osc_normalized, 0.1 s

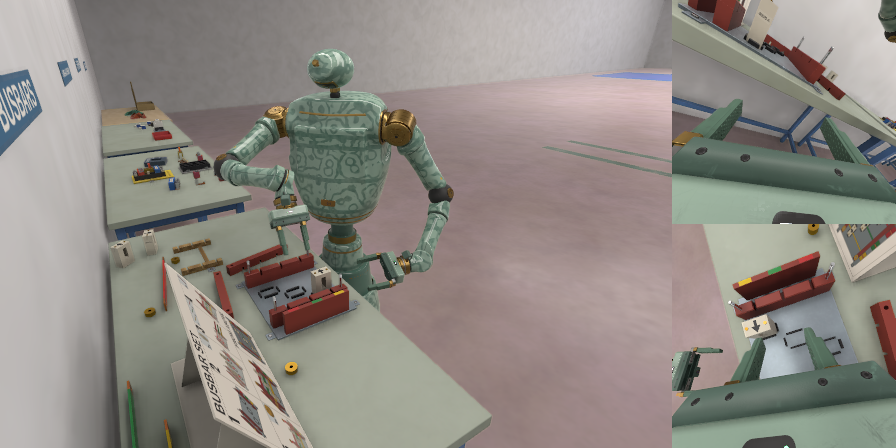R 526 53 1003, 38 38 -84, 71 -71 0, 55. L 327 206 825, 58 -81 -7, -76 -57 33, 110. Base. Camera 1362 511 1532, -84 -33 -43, -36 93 -2

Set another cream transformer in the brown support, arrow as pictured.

[0.012, -0.146, 0.005, 0.002, -0.004, -0.044, 0.00, 0.000, 0.000, 0.000, 0.000, 0.000, 0.000, -1.00, 0.000, 0.000, 0.000]
